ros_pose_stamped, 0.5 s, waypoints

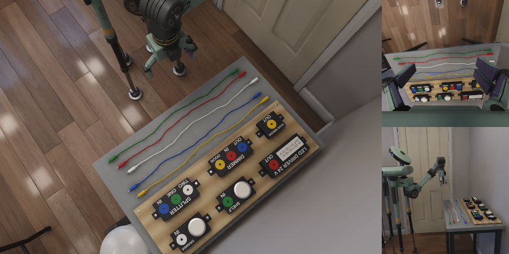R 569 -70 270, 0 0 -100, 0 100 0, 120. Base. Camera 935 -223 1011, -23 14 -96, 52 85 0
pose: {position: {x: 0.5695, y: -0.0704, z: 0.2699}, orientation: {x: 0.000, y: -1.000, z: 0.001, w: 0.000}}
gripper: {position: 0.1199}
base: {forward: 0.0000, left: 0.0000, turn_left: 0.000}

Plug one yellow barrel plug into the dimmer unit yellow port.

pose: {position: {x: 0.5694, y: -0.0710, z: 0.2699}, orientation: {x: 0.000, y: -1.000, z: 0.000, w: 0.000}}
base: {forward: -0.0350, left: -0.0907, turn_left: 0.055}
